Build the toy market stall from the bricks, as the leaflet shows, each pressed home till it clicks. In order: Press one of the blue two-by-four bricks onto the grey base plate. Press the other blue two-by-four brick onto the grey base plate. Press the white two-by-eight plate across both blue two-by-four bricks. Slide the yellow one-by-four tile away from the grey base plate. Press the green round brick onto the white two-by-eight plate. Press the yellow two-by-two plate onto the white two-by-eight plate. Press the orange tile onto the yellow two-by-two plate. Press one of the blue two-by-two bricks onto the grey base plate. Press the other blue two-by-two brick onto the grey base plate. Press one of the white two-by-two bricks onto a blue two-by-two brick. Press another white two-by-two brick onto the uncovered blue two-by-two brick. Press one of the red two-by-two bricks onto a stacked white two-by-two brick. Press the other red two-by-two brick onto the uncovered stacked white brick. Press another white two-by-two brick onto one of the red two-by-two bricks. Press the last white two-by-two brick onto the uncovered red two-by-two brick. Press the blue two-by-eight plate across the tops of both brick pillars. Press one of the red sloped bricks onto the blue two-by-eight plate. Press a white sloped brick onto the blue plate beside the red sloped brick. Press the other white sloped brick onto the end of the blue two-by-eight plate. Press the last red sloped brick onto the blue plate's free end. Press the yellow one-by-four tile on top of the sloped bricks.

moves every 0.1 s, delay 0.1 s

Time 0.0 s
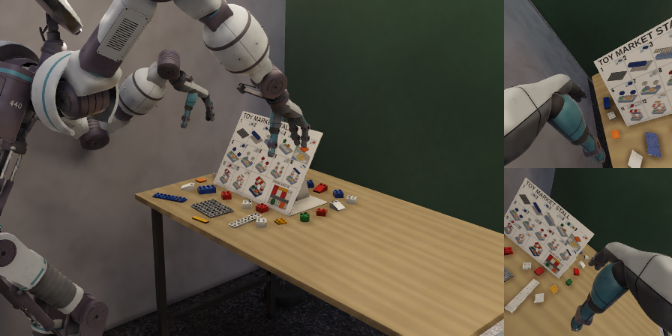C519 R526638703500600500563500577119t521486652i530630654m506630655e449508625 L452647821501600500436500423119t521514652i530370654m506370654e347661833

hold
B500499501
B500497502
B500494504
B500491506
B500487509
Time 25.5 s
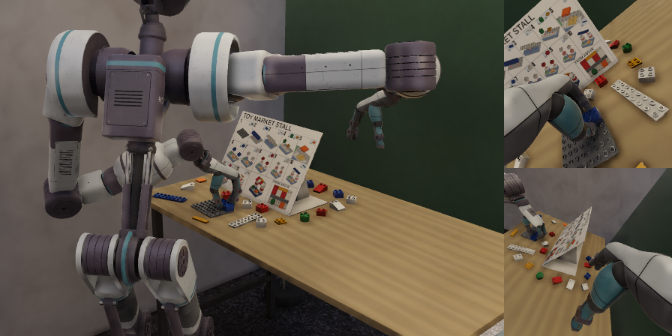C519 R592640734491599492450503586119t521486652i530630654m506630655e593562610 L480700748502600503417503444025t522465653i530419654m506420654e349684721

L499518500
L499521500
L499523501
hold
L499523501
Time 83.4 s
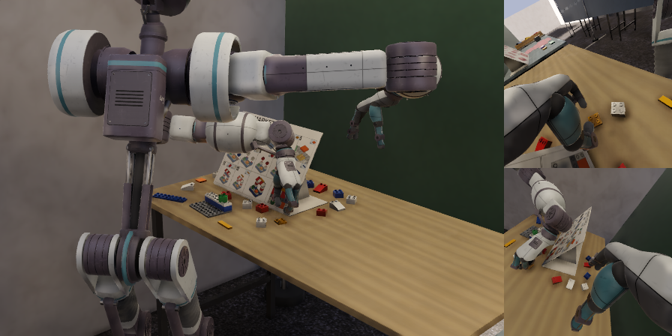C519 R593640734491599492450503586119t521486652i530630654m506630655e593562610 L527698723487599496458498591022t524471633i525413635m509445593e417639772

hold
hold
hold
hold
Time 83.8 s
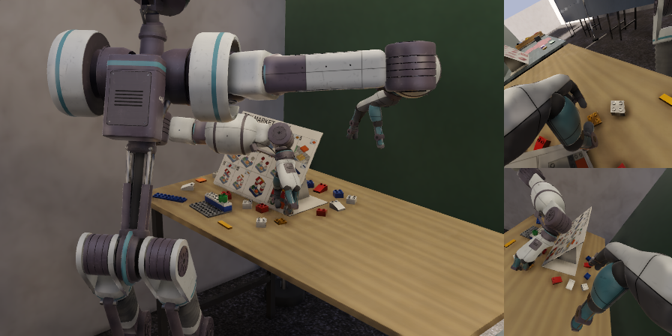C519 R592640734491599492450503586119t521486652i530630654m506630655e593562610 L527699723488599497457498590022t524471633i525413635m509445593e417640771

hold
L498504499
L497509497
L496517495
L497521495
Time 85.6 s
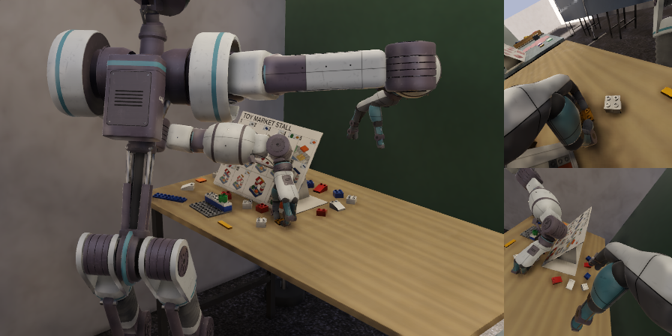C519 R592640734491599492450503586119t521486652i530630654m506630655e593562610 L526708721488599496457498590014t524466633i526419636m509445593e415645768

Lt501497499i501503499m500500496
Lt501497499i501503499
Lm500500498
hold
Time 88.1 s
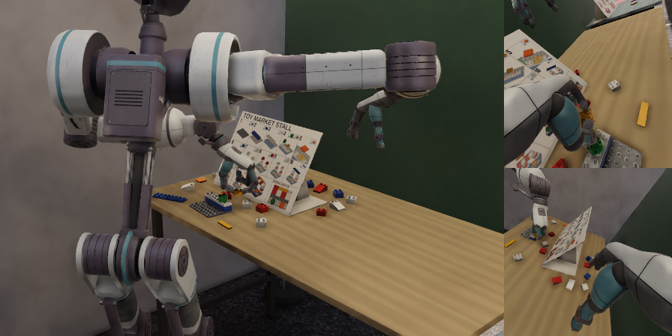C519 R592640734491599492450503587119t521486652i530630654m506630655e593562610 L490691747497599487400498509013t524466634i527420636m509444580e352643773

L476494516501481500500
L476495516500481500500t501487495i501511495m500500499
L477496517500482500500e474500488
L477500516500482501500e475501487
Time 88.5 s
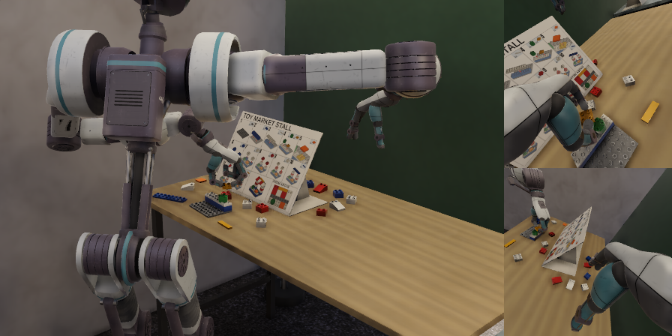C519 R592640734491599492450503587119t521486652i530630654m506630655e593562610 L481688753500599488401498484013t525466634i527420636m509444580e339644767

L477504516501481501500e477504484
L478509514501481500500e479508482
L484515511501484500500e486512482
L491518506500487500500e493514484
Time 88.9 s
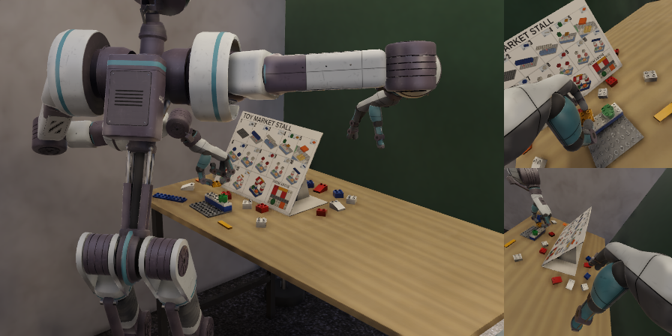C519 R592640734491599492450503587119t521486652i530630654m506630655e593562610 L470689761504599488411498454013t524466634i526420636m509444579e329645760

L497517502500491501500
L499515500501496501500
L500508500501499500500
L500503500
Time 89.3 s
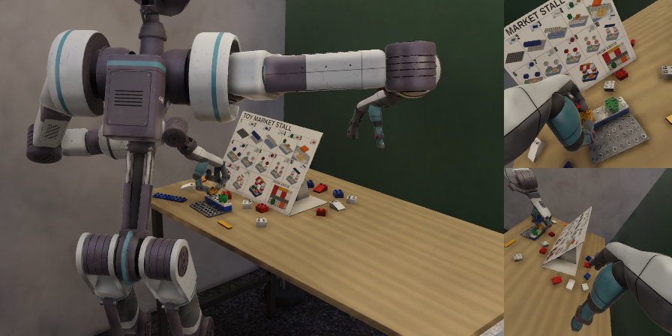C519 R592640734491599492450503587119t521486652i530630654m506630655e593562610 L468696763505599488418498443013t524466634i526420636m509444579e327650755

hold
hold
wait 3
L502501500495499497500
L503503501490497494500
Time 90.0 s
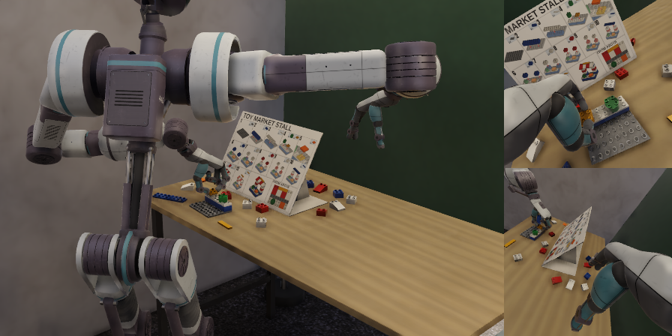C519 R592640734491599492450503586119t521486652i530630654m506630655e593562610 L468697763506599489418498443013t524466634i526420636m509444579e327651755

L502504501492498495500
L501504501
L500504500499500499500
L500504500
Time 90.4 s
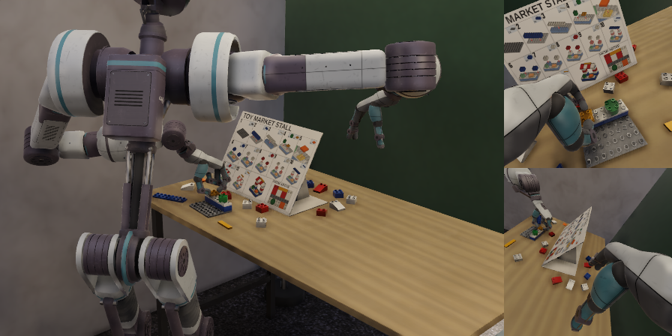C519 R592640734491599492450503586119t521486652i530630654m506630655e593562610 L469698763512597480419497441013t524466634i526420636m509444579e325651753

L500505500
L500507500
L500510500
L500511500
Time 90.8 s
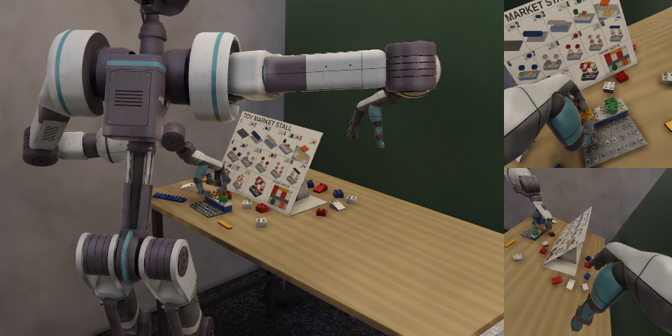C519 R592640734491599492450503586119t521486652i530630654m506630655e593562610 L469699763512597479419498441013t524466634i526420635m509444579e325651752

L500509500
hold
hold
L500504500t500494498i501506498
L500501500t500500501i500501500
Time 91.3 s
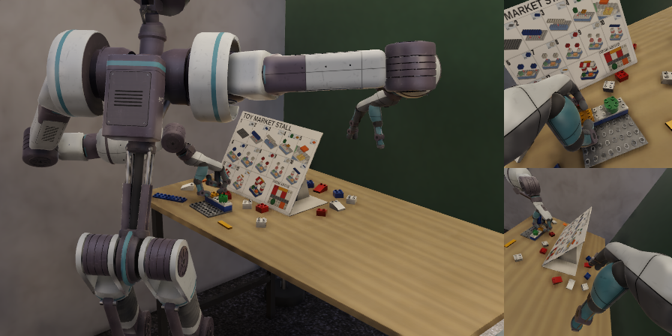C519 R592640734491599492450503586119t521486652i530630654m506630655e593562610 L469700763512597479419498441014t525466634i526420635m509444579e325652752

L500500500t500501500i500499500
Lt500501500
L500500499t500502500i500498500
L500499499t500500499i500499500
L500494500t500503500i499496500m500501503
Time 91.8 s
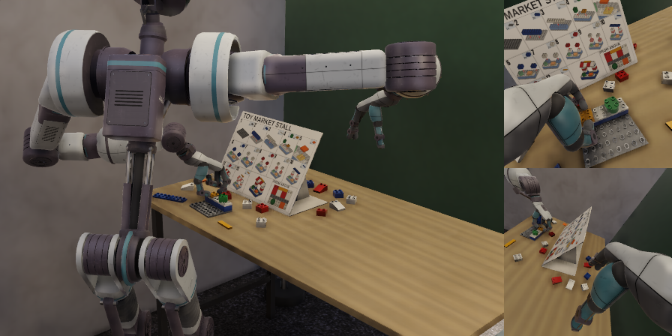C519 R592640734491599492450503586119t521486652i530630654m506630655e593562610 L469700763512597479419497441016t525468634i526419635m509444579e325652752

L500489502500501500500t500504500i499494500m500501507
L498486509501506500500m500500507e498484514
L496487516501512501500t500501500m500500508e497475520
L495489523501516501500i500499500m500500507
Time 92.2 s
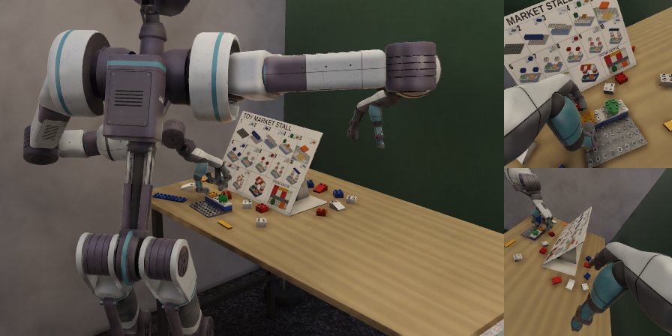C519 R592640734491599492450503586119t521486652i530630654m506630655e593562610 L469696764511597479417498444022t525472634i525414635m509445585e325649755

L494492527500518500500
L493496528500519500500m500500503
L493497529501519500500
L493497529501519500500
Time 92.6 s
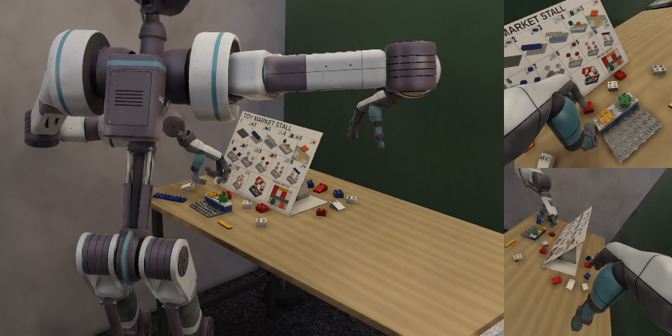C519 R592640734491599492450503586119t521486652i530630654m506630655e593562610 L466693774505598479406498466022t525471634i525413635m509445592e324638763

L493498529501519500500
L493499528501520500500
L493500527501520500500
L493500528501519500500
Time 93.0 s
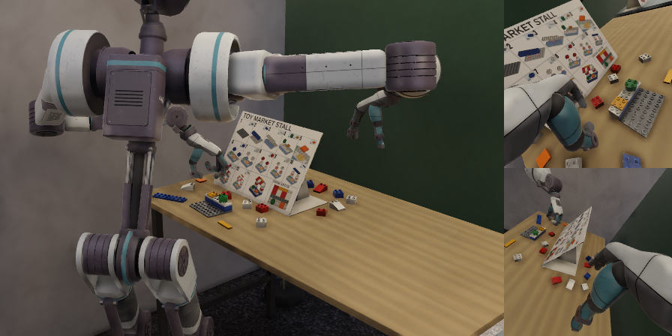C519 R592640734491599492450503586119t521486652i530630654m506630655e593562610 L463692786499598481400498494022t525471634i525413635m509445593e327631769

L493500528501519500500
L493499528502520500500
L494499528502520500500e520492514
L493500528501519500500
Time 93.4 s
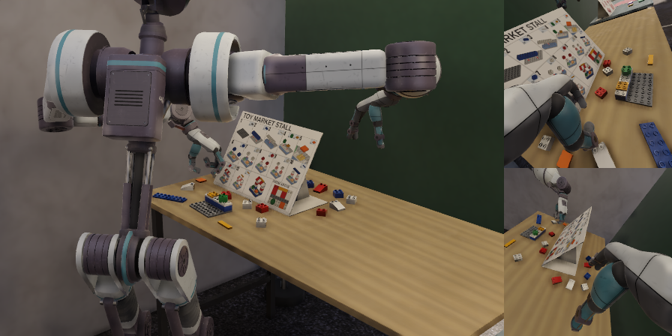C519 R592640734491599492450503586119t521486652i530630654m506630655e593562610 L459692798495599484402498522022t525471634i525413635m509445593e334629774

L493500528501519500500
L493501528502519500500
L493502528502519500500
L493503527501519500500
